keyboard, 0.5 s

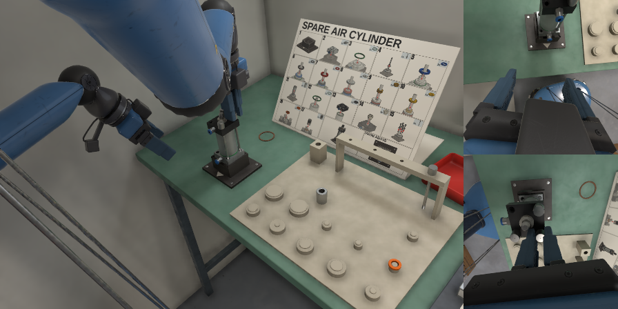R -67 458 742, 0 100 -1, 66 0 75, 14. L -237 476 678, 45 86 22, 45 0 -89, 80. Base. Camera 1431, -10 61 78, 99 15 0

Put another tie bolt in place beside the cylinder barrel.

R> r1 s1 e1 z15
